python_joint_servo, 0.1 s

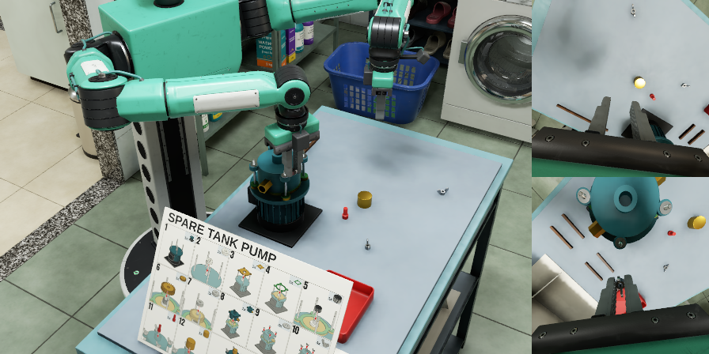R joints 107 16 -97 80 -74 90 -113, 633 -17 255, 0 0 -100, 7 100 0, 13. L joints 108 53 -96 102 102 -96 -84, 574 293 260, 0 0 -100, 73 -69 0, 30. Torso joints 630. Base. Camera 1564 -676 1123, -67 42 -61, 56 83 -4
right.servo_j([1.863, 0.277, -1.700, 1.401, -1.293, 1.571, -1.968])
right.gripper.move(0.013)
left.servo_j([1.883, 0.925, -1.670, 1.788, 1.779, -1.677, -1.464])
left.gripper.move(0.030)
torso.move(0.630)
base.move(0.000, 0.000, 0.000)

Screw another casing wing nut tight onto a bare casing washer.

right.servo_j([1.869, 0.284, -1.675, 1.441, -1.285, 1.588, -2.265])
right.gripper.move(0.007)
left.servo_j([1.884, 0.925, -1.670, 1.788, 1.779, -1.678, -1.464])
